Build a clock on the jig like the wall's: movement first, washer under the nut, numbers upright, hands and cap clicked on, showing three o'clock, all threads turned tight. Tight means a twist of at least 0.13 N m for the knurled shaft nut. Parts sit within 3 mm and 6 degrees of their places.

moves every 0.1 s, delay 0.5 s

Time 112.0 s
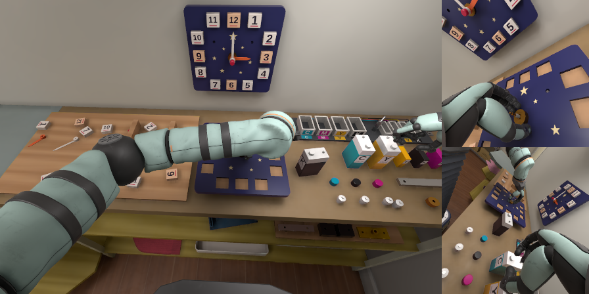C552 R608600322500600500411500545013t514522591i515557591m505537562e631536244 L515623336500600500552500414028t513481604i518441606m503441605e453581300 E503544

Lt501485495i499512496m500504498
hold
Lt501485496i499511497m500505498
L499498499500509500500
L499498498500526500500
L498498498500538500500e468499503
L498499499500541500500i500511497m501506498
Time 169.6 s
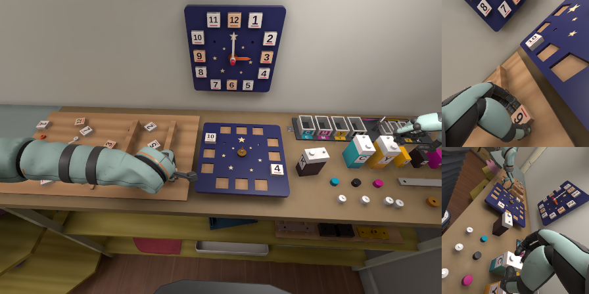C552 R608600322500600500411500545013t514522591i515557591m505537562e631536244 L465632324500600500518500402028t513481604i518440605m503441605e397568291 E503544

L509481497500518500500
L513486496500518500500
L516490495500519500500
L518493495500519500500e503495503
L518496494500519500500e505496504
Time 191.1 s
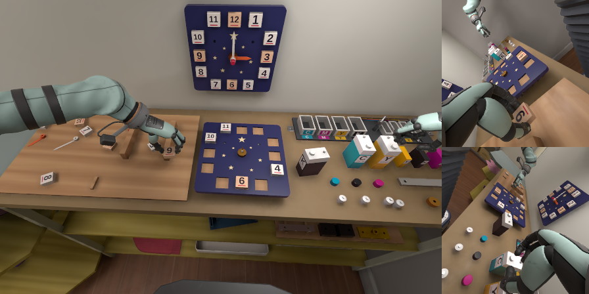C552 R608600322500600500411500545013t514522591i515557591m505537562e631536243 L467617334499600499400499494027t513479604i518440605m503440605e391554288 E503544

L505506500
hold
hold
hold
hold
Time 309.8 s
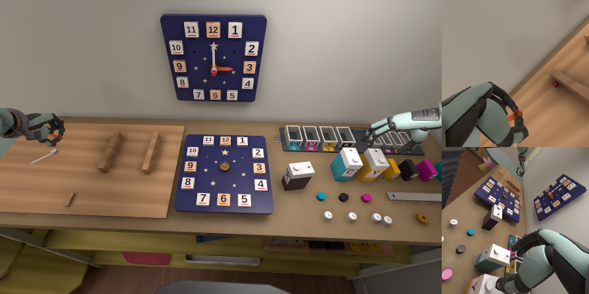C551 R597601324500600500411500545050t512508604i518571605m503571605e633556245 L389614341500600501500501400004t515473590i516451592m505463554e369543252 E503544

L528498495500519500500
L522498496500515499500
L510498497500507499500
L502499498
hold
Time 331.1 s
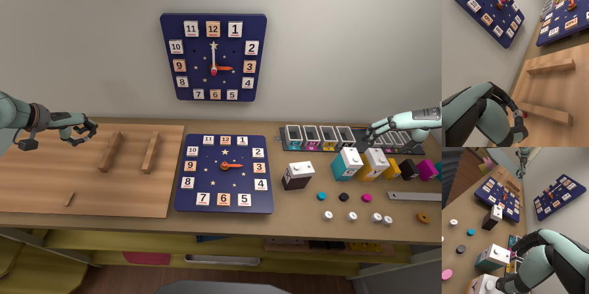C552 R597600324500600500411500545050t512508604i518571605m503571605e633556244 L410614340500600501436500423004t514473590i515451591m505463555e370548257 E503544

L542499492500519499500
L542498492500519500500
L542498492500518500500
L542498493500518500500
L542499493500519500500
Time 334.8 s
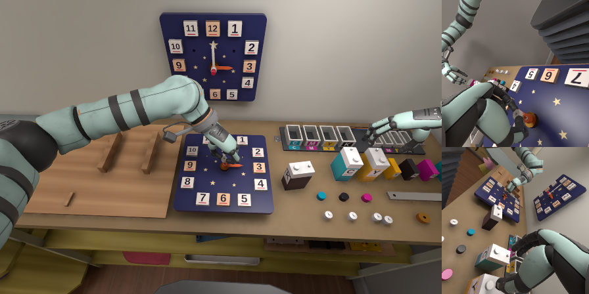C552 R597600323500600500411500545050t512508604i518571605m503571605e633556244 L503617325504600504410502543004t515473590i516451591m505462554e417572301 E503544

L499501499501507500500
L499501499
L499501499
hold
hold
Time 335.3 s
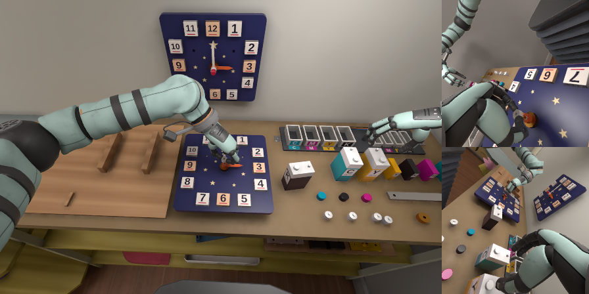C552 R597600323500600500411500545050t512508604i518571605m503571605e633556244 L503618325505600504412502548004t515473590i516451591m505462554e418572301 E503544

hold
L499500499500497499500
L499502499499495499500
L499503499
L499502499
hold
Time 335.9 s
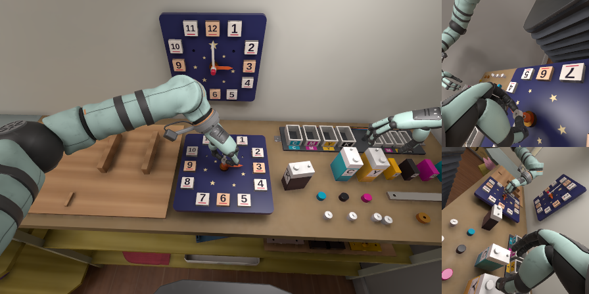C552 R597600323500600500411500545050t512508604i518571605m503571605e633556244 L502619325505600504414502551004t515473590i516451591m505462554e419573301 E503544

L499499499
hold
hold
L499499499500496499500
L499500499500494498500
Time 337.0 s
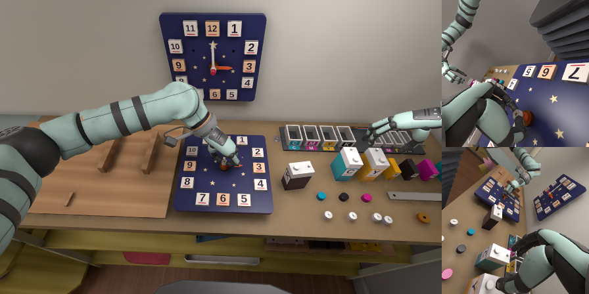C552 R597600323500600500411500545050t512508604i518571605m503571605e633556244 L503621325507600504410504543004t515473590i516451591m505462554e417575299 E503544

Li500498500
Lt500502500i500498500
Lt500503500i500497500
Lt500504500
Lt500501500i499496500m500501502
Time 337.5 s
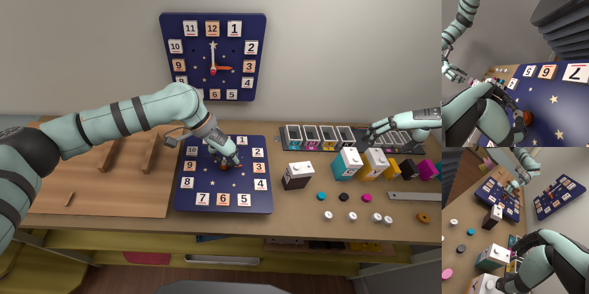C552 R597600323500600500411500545050t512508604i518571605m503571605e633556244 L503621325506600504409504542005t515474591i516451592m505462554e417575299 E503544

L499497499m500501504
L499493500498500503500m500500505
L499489500497500506500t500499500m500500505
L499491500498500505500m500500504
L499495500499500502500
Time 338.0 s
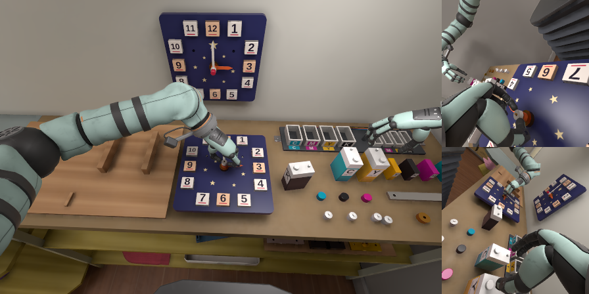C552 R597600323500600500411500545050t512508604i518571605m503571605e633556244 L503621325506600504409504542011t515478590i515447592m505462554e417575299 E503544

L499498499m500500502
hold
hold
hold
L499498503500493500500
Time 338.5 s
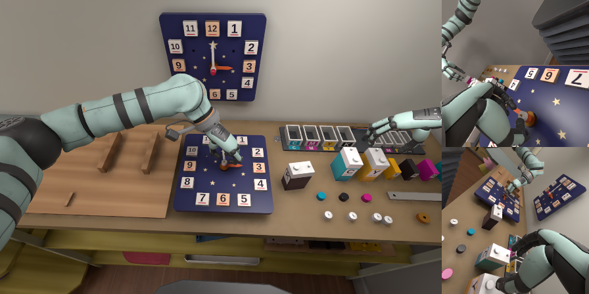C552 R597600323500600500411500545050t512508604i518571605m503571605e633556244 L502618325500600501409500542010t515477591i515445592m505463561e419571301 E503544

L498498507500485500500
L498498508500483500500
L498498508500483500500
L498498509500482500500
L498499509500482499500e494494499
L499499508501482499500e495493499
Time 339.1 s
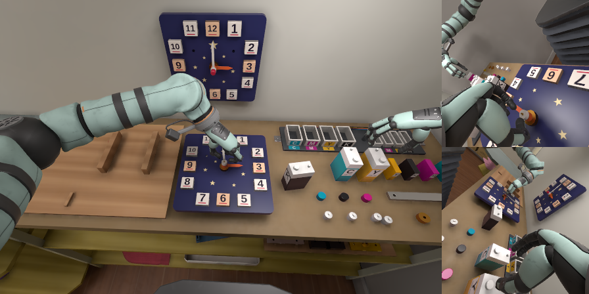C552 R597600323500600500411500545050t512508604i518571605m503571605e633556244 L502618326500600500406500535010t515477591i515445592m505463562e418571301 E503544

L498498509501482500500e497494500
L498498509500483500500
L498499508500483500500
L498504508500484500500
L499509506500487500500
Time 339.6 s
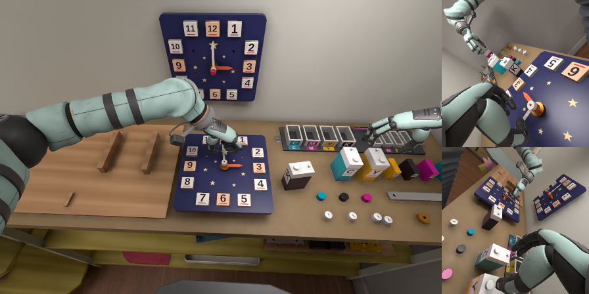C552 R597600323500600500411500545050t512508604i518571605m503571605e633556244 L502618332500600500400500502010t515477591i515445592m505463562e415569300 E503544

L499513503501492500500
L499513500
L501507499
L503501499
L504499499
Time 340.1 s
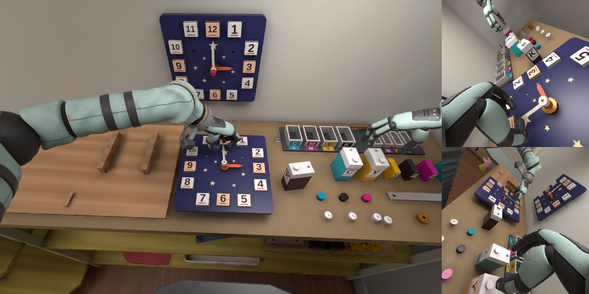C552 R597601323500600500411500545050t512508604i518571605m503571605e633556244 L501620337500600499404500471010t515477591i515445592m505463562e413566300 E503544

L503499499
hold
hold
L499498499
hold
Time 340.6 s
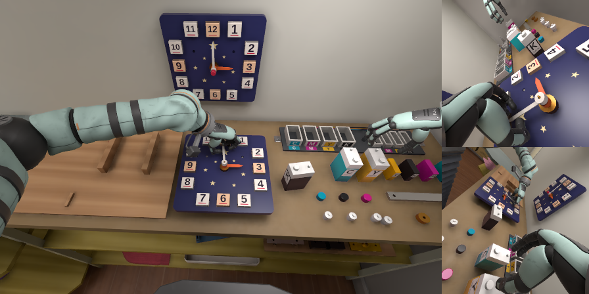C552 R597600323500600500411500545050t512508604i518571605m503571605e633556244 L503624338500600500406500466010t515477591i515445592m505463562e414569300 E503544

hold
L497498499
L494496498
L495487497
L498479494
L499483483
L499492473499500500500
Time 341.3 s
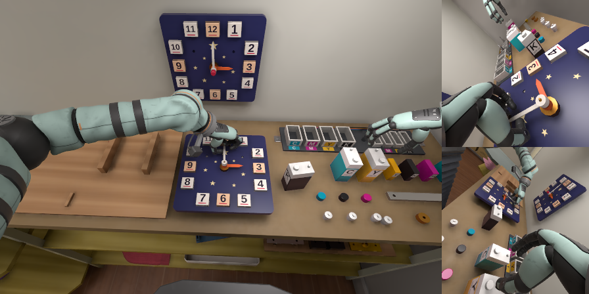C552 R597601323500600500411500545050t512508604i518571605m503571605e633556244 L503624338500600500406500466010t515477591i515445592m505463562e415569301 E503544

L499497473
L499499478
L499500487
hold
hold
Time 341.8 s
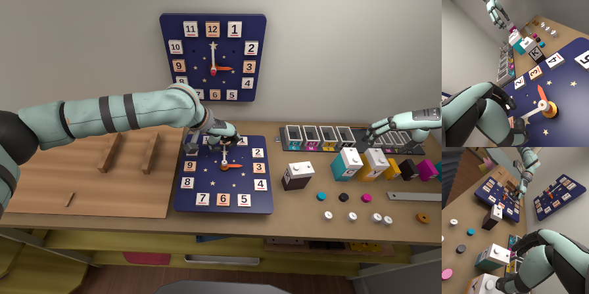C552 R597601323500600500411500545050t512508604i518571605m503571605e633556244 L502618334500600501406500466010t515477591i515445592m505463562e412566300 E503544

hold
Lt500495500i500505500
hold
Li501505500
Li501504500
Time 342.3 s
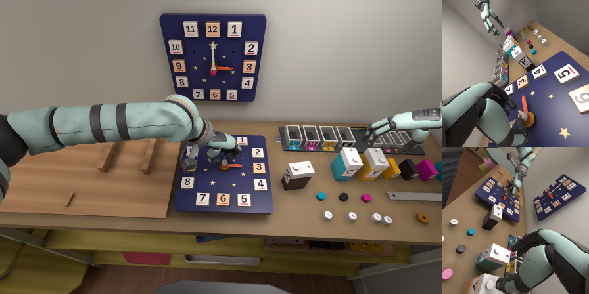C552 R597601324500600500411500545050t512508604i518571605m503571605e633556244 L502618325500600500406500466010t515477591i515445592m505463562e409566299 E503544

hold
Lt500499500i500502500
Lt500498500
Lt500500499i500502499
Lt501497498i501505498m500500499
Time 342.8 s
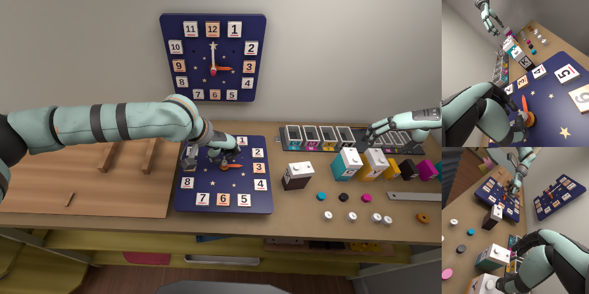C552 R597601323500600500411500545050t512508604i518571605m503571605e633556244 L502618325500600500406500466004t515473591i515449592m505463562e409566299 E503544

Lt500500499i500501500m499500500
L499501499t500496499i500503499m500500499
L499505499t499499501i499497501m500500501
L499507499
L499507499t500501501
L499509499
L499512499
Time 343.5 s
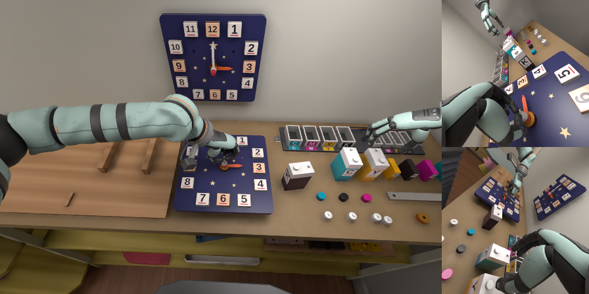C552 R597601323500600500411500545050t512508604i518571605m503571605e633556244 L502618325500600500406500466000t515470589i516454591m505463562e409566299 E503544

L499513498
L499513498t501498501i500501501m500500499
Lt501495499i500504500m500500497
Lt501493498i501506499
Lt501493499m500500497
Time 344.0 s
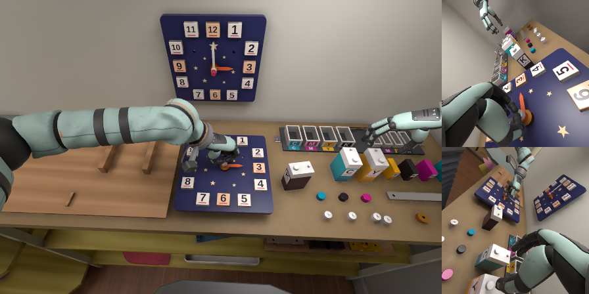C551 R597601324500600500411500545050t512508604i518571605m503571605e633556245 L502621326500600500406500466000t514468588i516454589m505463563e410568299 E503544

L499507498t501495500i500504501m500500499
L499498498t501501502i499498503m500500501
L499489499t500507504i498491504
L499481499t500510504i498489503m500500502
L499482498t500509502m500500502
L499490497
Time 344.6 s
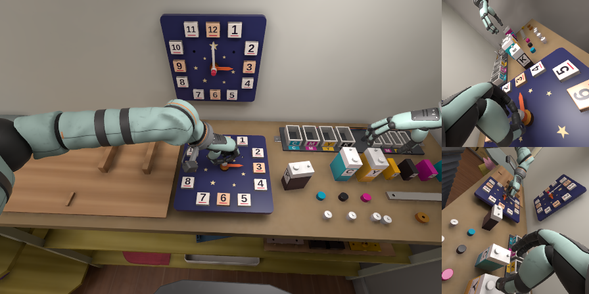C551 R597601324500600500411500545050t512508604i518571605m503571605e633556245 L502621326501600500406501466000t514468586i516455587m505463560e410568299 E503544

hold
hold
L499499500
hold
L498498499i500499500
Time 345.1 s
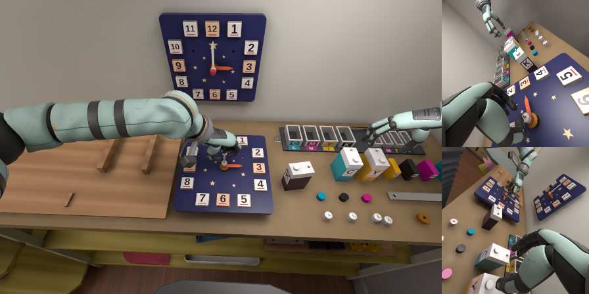C552 R597600323500600500411500545050t512508604i518571605m503571605e633556244 L502616325500600500406500466008t514475591i515446591m505463561e409564299 E503544

L493493501501498500500
L486489503501496500500
L473491507500491500500
L460496512500486499500
L453499514500484499500
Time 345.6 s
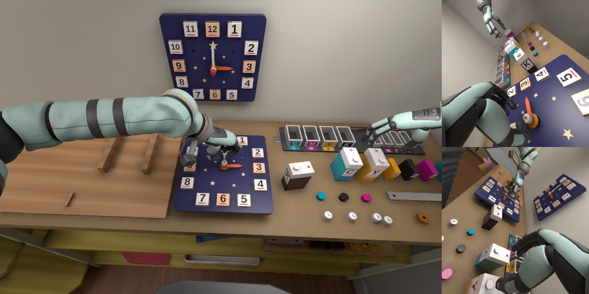C552 R597600323500600500411500545050t512508604i518571605m503571605e633556244 L502615325500600500406500466011t515477590i514444592m505463562e409564299 E503544

L450499515500484500500
L451499514499483501500
L451499515500483501500
L451499515500483500500
L451499515500484500500
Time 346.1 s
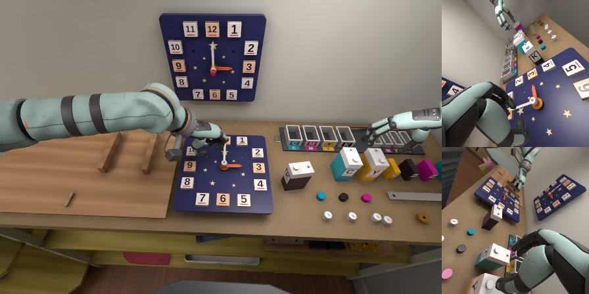C552 R597601323500600500411500545050t512508604i518571605m503571605e633556244 L491612329500600500411501454012t515477590i514443592m505463562e400560295 E503544

L451499515500484500500
L451499514500483501500
L452499514500483501500
L452500515500483500500
L451501515501483500500
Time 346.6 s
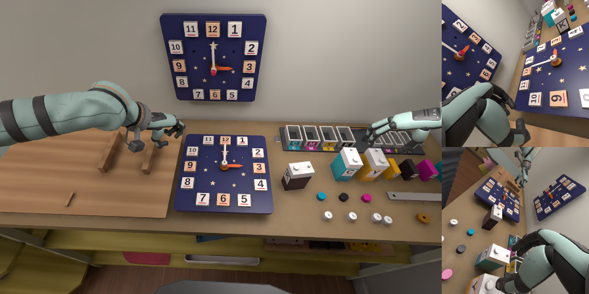C552 R597600324500600500411500545050t512508604i518571605m503571605e633556244 L464612338501600500430500428012t515477590i514443592m505463562e385556282 E503544

L451503515501483501500
L453507514500484501500
L456512513500484500500
L465519511500485500500
L475524507500487501500e503510505
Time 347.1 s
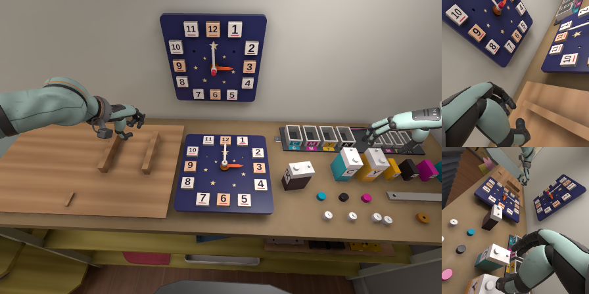C552 R597600324500600500411500545050t512508604i518571605m503571605e633556244 L437612346501600499456500410012t515477590i514443592m505463562e378552272 E503544

L487525504501491501500
L495522501501495501500
L500512499
L500503499
hold
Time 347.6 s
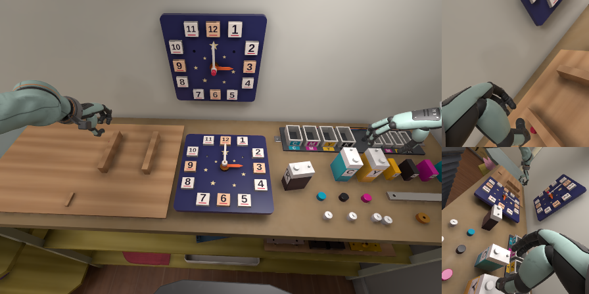C552 R597600324500600500411500545050t512508604i518571605m503571605e633556244 L413619354501600500485500401012t515477590i514443592m505463562e375553269 E503544

hold
hold
hold
L501498499
hold
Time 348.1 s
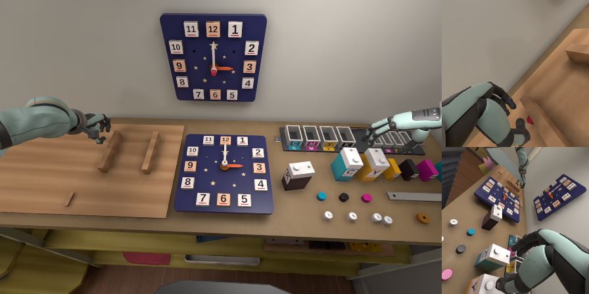C552 R597600324500600500411500545050t512508604i518571605m503571605e633556244 L409628355500600500495500400012t515477590i514443592m505463562e376557270 E503544

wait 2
L500509499
L499519498
L499519499
L500514499
L501507499
L500501499
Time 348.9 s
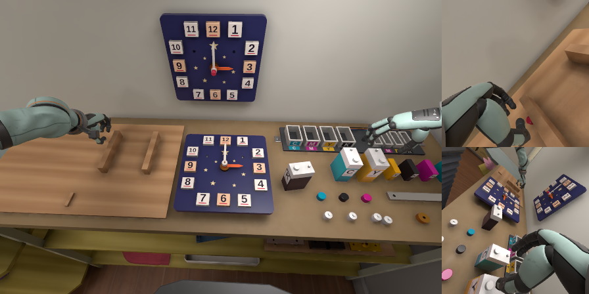C552 R597600324500600500411500545050t512508604i518571605m503571605e633556244 L410628355500600500494500400012t515477590i514443592m505463562e376557270 E503544

hold
hold
Lt500497500i500503500
Lt500495500i501505500
hold
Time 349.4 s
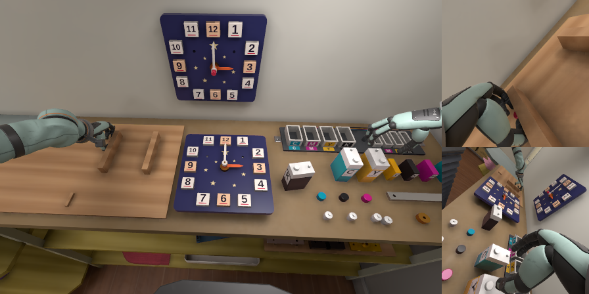C552 R597600324500600500411500545050t512508604i518571605m503571605e633556244 L410637355500600500494500400012t515477590i514443592m505463562e378562271 E503544

Li501505500
Li500505500
Lt500499500i500505500
Lt500502499i500501499
Lt500499498i500502498m500500499
Lt501496497i501504497m500500497
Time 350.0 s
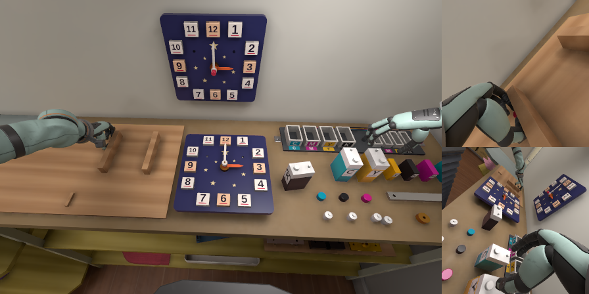C552 R597601324500600500411500545050t512508604i518571605m503571605e633556244 L410637355500600500494500400005t515473590i515448592m505463562e378562271 E503544

hold
L500497499t501494498i501505498m500500497
L500486499500502500500i501505498m500500497
L502474498500504500500t500495499
L510463496500508499500m500500497
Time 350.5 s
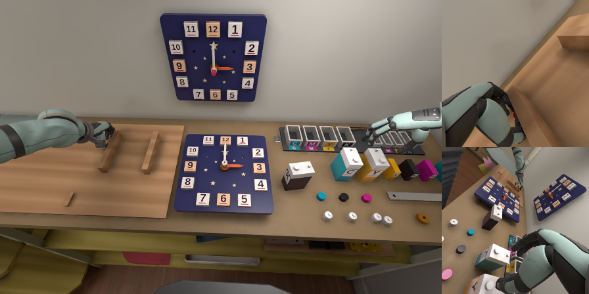C552 R597601324500600500411500545050t512508604i518571605m503571605e633556244 L409637355500600500494500400004t515474590i515451591m506463562e378562271 E503544

L518458493500511500500i501506498
L530462489500513500500
L541471486500514500500t501494498m500500498
L547481484499514500500
L549489483499514499500
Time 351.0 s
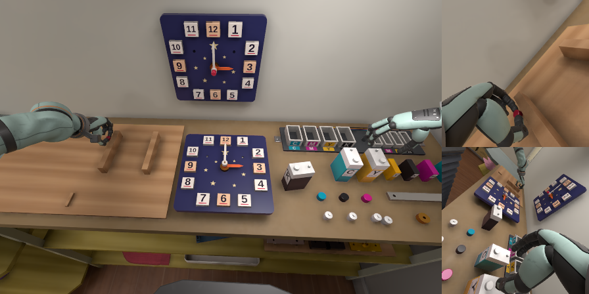C552 R597600324500600500411500545050t512508604i518571605m503571605e633556244 L410630355500600500490500401003t515472590i516452591m506463557e377559270 E503544

L550494483500514499500m500499498e508502513
L551496482500514499500
L551498482500514500500
L550499482500514500500
L550499483500514499500
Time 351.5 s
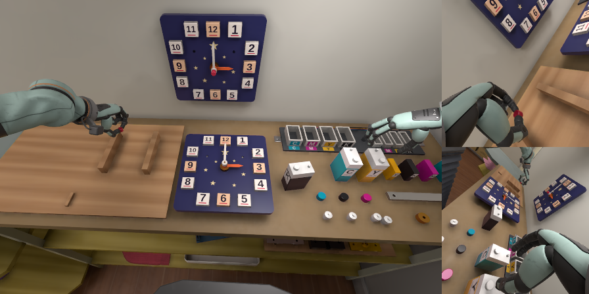C552 R597601324500600500411500545050t512508604i518571605m503571605e633556244 L430614349500600500465500406003t514472590i516452592m506463554e376552271 E503544

L550498483500514499500
L550498482500514500500
L550498482500513500500
L550499482500513499500
L549498483500514499500
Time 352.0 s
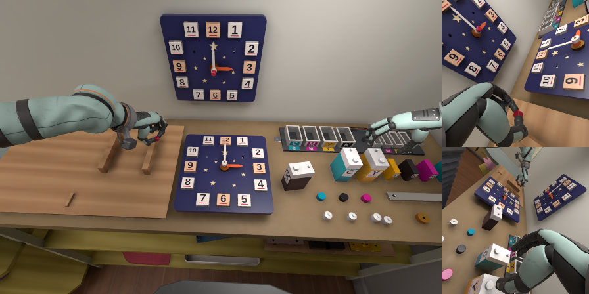C552 R597601324500600500411500545050t512508604i518571605m503571605e633556244 L458613339500600500442500419003t515472590i516452592m506462553e383555279 E503544

L544498485500513500500
L538500487500510500500
L527504490500507499500
L515508493500505499500
L505506496
